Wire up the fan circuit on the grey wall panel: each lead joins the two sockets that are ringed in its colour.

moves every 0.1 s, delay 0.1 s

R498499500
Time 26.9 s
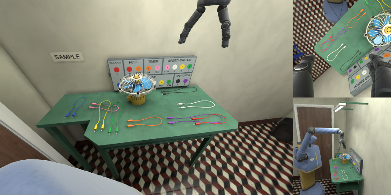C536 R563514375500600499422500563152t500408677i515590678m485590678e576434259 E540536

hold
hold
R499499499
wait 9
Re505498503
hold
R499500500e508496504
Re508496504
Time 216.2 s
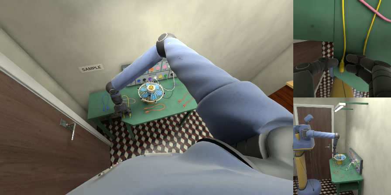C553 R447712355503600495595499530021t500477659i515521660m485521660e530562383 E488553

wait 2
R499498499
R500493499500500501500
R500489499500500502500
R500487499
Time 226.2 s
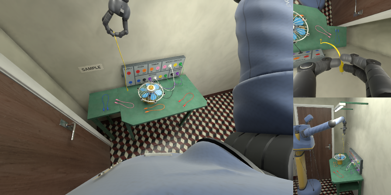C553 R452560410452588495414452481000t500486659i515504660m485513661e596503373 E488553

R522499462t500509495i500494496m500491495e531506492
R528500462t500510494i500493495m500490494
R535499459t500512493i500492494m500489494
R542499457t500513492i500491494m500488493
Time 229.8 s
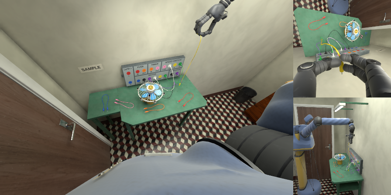C553 R595574450452587493414452482000t500486659i515504660m485513661e645494341 E488553

Rt500507496i500495497m500492496
hold
hold
R499499498
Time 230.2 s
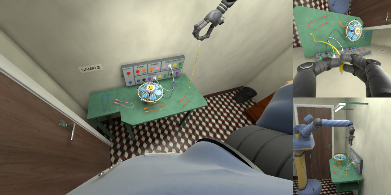C553 R595579450452588494414452482000t500486659i515504661m485513661e647498341 E488553

hold
hold
R493505498501500498500
R485513497501500496500
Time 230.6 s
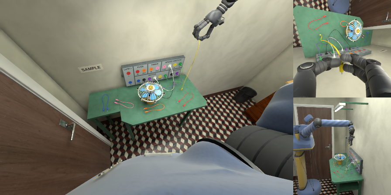C553 R595579450452587494414452482000t500486659i515504661m485513661e647498341 E488553

R476523496501500494500e496506507
R469531496502500492500e494507510
R462539496502500490500t500508496e492511513
R458545495502500490500t500509495i500493496m500490495e488513517
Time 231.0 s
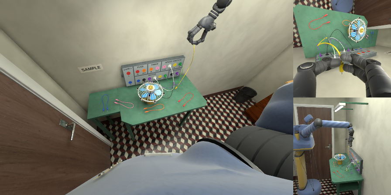C553 R586590449460591495411460481000t500486659i515504661m485513661e647500343 E488553

R457549495502500491500t500511494i500492495m500489494e485514519
R457549495503500492500t500512493i500491494m500488494e482514521
R457549495503501492500t500513492i500490493m500487493
R457549495503501493500t500514491i500489493m500486492
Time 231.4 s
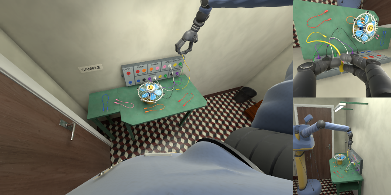C553 R569611448473596498406473480000t500486659i515504661m485513661e640504350 E488553

R459551497503500493500
R463553499503500494500e469520528
R471557503502500495500e469523527
R480560507503501495500e472529525
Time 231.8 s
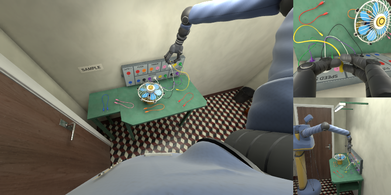C553 R551637447484599501403485479000t500486659i515503660m485512661e625513364 E488553

R487561510503501495500e472533524
R491562512503500496500e471535523
R493562513503500496500e472538521
R495562514504500496500e473542519
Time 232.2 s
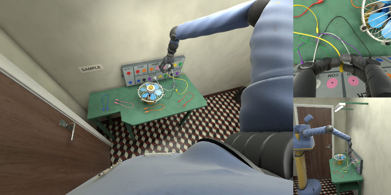C553 R546660451490599504403491479000t500486659i515503660m485512661e616523371 E488553

R495556513504500497500e482549514
R496549511503500497500e491556509
R499538508503500498500e493546506
R500528505502500498500e490531506
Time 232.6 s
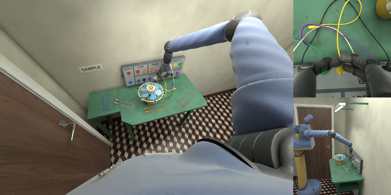C553 R544687457496600507402497479000t500486659i515503660m485512661e607545377 E488553

R499514504502500499500e490515504
R498510501e493514503
R499501501t500513492i500491494m500488493e497508501
Rt500510494i500493495m500490495e497506502
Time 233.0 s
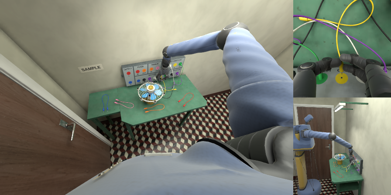C553 R543694459497600509402499479000t500486659i515503660m485512661e605550378 E488553

Rt500507496i500495497m500492496
hold
hold
hold
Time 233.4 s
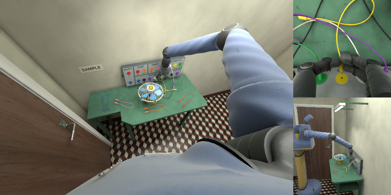C553 R544695459497600509402499479000t500486659i515504661m485512661e605550378 E488553

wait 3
R500498499
hold
hold
R499498499
hold
R499498500
R498497504501500500500
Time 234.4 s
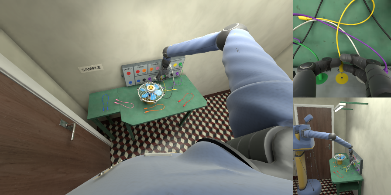C553 R544695459497600509402499479000t500486659i515504661m485512661e605550378 E488553

R498497506502500500500
R498497506
R499498504
R498500503
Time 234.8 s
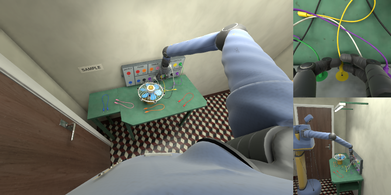C553 R543694462497599511402499479000t500486659i515504661m485512661e604551378 E488553

R499502502501500499500
R499502502
R498500502
R497499503
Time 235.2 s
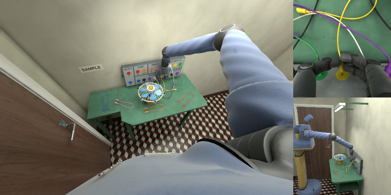C553 R543696463497599511402500479000t500486659i515504661m485513661e603552379 E488553

R497498504
R497497505
R496496507t500509495i500493495m500490495
R496497509t500511494i500492495
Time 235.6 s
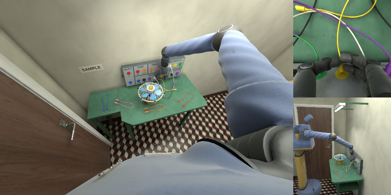C553 R542696465497599511402500479000t500486659i515504661m485513661e601552380 E488553

R496497510t500512493i500491494m500488494
R497497509t500513492i500490493m500487493
Rt500514491i500489493m500486492
R499498502
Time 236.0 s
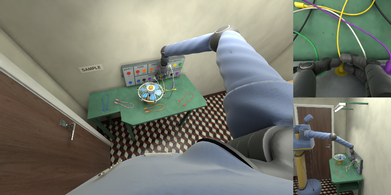C553 R541695468497599511402500479000t500486659i515503660m485513661e599553381 E488553

R499498500
hold
hold
R499498498
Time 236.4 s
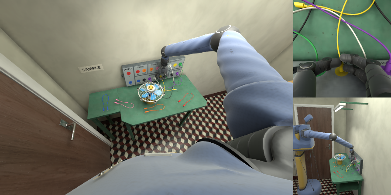C553 R541695467497599511402500479000t500486659i515503660m485512661e599553380 E488553

hold
hold
hold
hold
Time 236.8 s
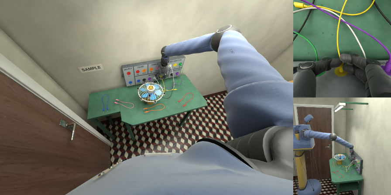C553 R541695467497599511402500479000t500486659i515503660m485512661e600553380 E488553

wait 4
Rt500513492i500492494m500488493
Rt500505496i500501497m500496496
Rt500495500i500513500m500505499
Rt500491501i500517500m500508499
Rt500491501i500516501m500509500
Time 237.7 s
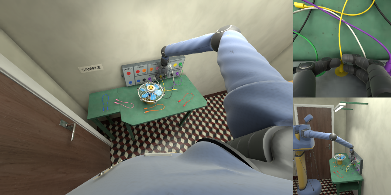C553 R542695466497599511402500479007t500484658i515511659m485515660e600553380 E488553

Ri500508500m500506500
Rt500499499i500502500m500502500
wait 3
R500494498
R501486496500501500500
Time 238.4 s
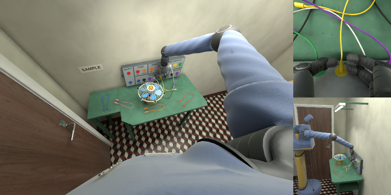C553 R542695466497599511402500479021t500477658i515521660m485522660e600553380 E488553

R504482491500505500500
R509486482499514500500
R515493472499523500500
R522497465498532500500
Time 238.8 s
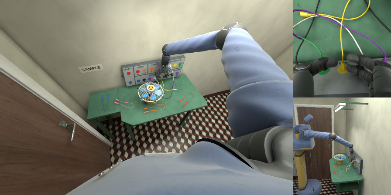C553 R545690461499599511400500493021t500477658i515521660m485522660e609550377 E488553

R529498460498537500500
R535499457498540501500e539506481
R538499456498540502500e542506478
R540499457499541503500e545508474
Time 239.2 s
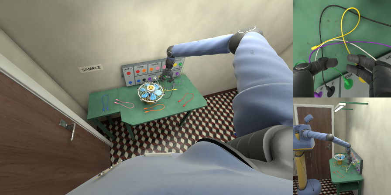C553 R556690447503600509408499539021t500478658i515521660m485522660e622552371 E488553

R540503460499541502500e542512473
R538508466499541502500e534511476
R533516475498539502500
R524524490498536501500
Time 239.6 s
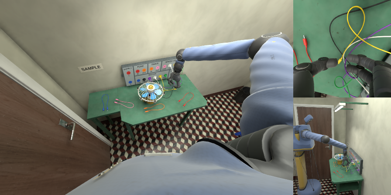C553 R575692430504600506453497588021t500477658i515521660m485521660e642556358 E488553

R517529502497530500500
R510521512498519500500
R508511517499510500500
R507504518
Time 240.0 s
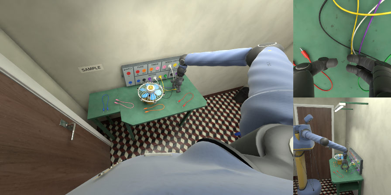C553 R582703432504600500489500599021t500478658i515521660m485521660e640564359 E488553

R506500517
R504499512e490501507
R502499506
R500498502
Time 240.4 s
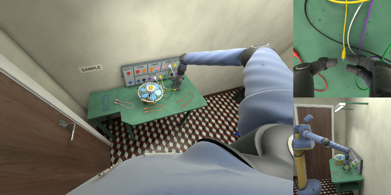C553 R584704438504600500491501600021t500478658i515521660m485521660e637564361 E488553

hold
hold
hold
hold
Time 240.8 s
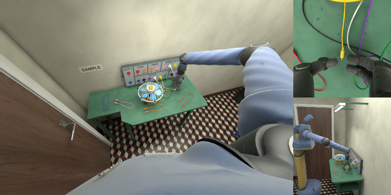C553 R584704439504600500491500600021t500478658i515521660m485521660e636564362 E488553

hold
R499498499
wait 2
R498505499501502495500
R498512498501503490500
R497516498501502492500
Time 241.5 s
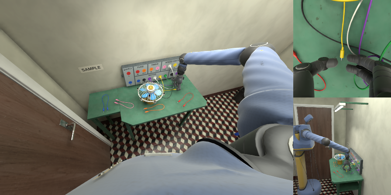C553 R584705439507600501492500600021t500478658i515521660m485521660e635564363 E488553

R498515499500501496500
R501511498500501498500
R500505498
R500501498
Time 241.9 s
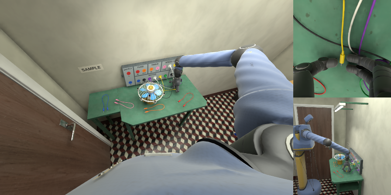C553 R585712439515599501494500600021t500478658i515521660m485521660e629568365 E488553

Ri500500501
hold
hold
Rt500505500i500496500m500495500
hold
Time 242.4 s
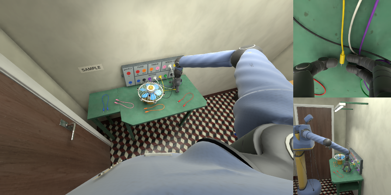C553 R584712439515599501494500600021t500478658i515521659m485521660e629568366 E488553

Ri500496500m500495500
Rt500503500i500496501m500495500
Ri500496501m500495500
Rt500503500i500496500m500495500
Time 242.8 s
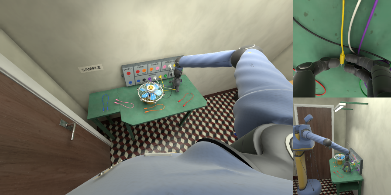C553 R584712439515599501494499600009t500483658i515517660m485514660e629568366 E488553

Rt500503500i500495500m500495500
Rt500504500m500495500
Rt500498500i500501500m500495500
Rt500501499i500499499m500499499
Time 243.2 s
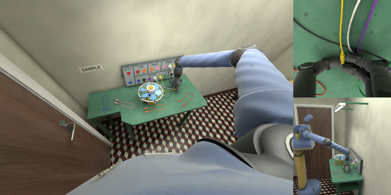C553 R584712439515599501494499600005t500485659i515515660m485509661e630568366 E488553

Rt500504498i500496499m500497498
Rt500508496i500494498m500496497
Ri500493498m500495497
hold
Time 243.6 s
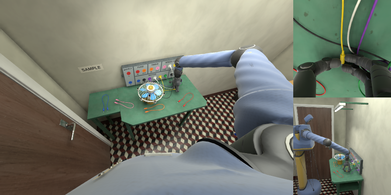C553 R584712439515599501494499600003t500486658i515515660m485509660e629568366 E488553

hold
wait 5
R505498491499499500500
R511497484499498500500
R517497481e516497490
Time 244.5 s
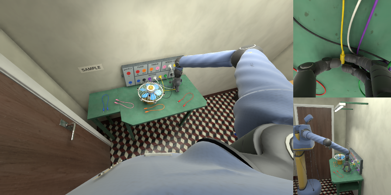C553 R585712438515599501494500600003t500486658i515515660m485509660e631568365 E488553

R519498483e516497489
R518498487e514499490
R516499489500501500500e511501492
R512499492e507501495
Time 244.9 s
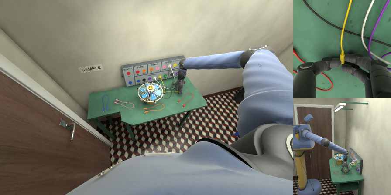C553 R593712431515599501493500600003t500486658i515514660m485509660e640566359 E488553

R508499495500501500500
R503499498
hold
hold
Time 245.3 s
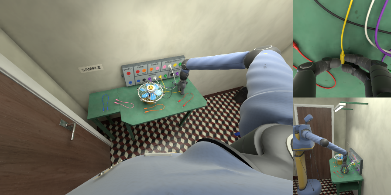C553 R597712430514599501494500600003t500486658i515514660m485509660e641566358 E488553

hold
Rt500505497i500495498m500496498
Rt500502499i500498499m500498499
Rt500499500i500501500m500501500
Rt500498500i500502500m500502500
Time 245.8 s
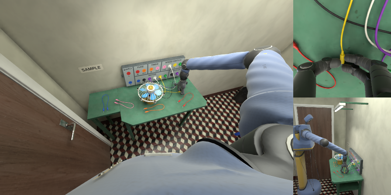C553 R597712430514599501494500600004t500486658i515514660m485509660e641566358 E488553

Rt500496500i500504500m500504500
Rt500495500i500505500m500505500
Rt500493500i500508500m500510500
Rt500496500i500508501
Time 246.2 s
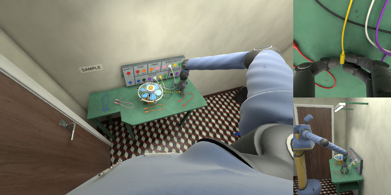C553 R597712430514599501494500600012t500481658i515518659m485514660e641566358 E488553

Ri500507501
Ri500505501
Ri500504501
hold
hold
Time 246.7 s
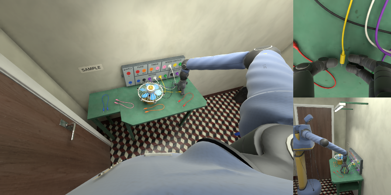C553 R597712430514599501494500600023t500478658i515525659m485521660e641566358 E488553

Ri500501502
R500497499
R499489499i500500502
R497482498
R490480498500500504500i500496499
